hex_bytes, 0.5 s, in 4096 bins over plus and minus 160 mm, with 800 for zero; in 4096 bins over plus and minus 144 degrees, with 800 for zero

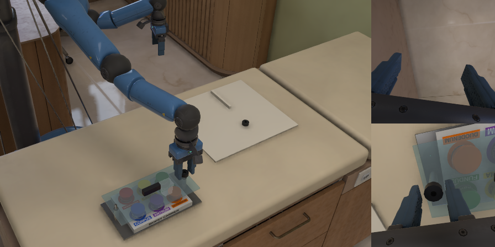R 37 1062 1051, 0 100 0, -84 0 -55, 38. L -86 1109 1906, 0 100 0, -30 0 95, 94. Base. Camera 1925, 2 63 77, 100 -4 0

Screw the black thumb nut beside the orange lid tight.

8047FD80F800800800D18800800800800800800000800800800
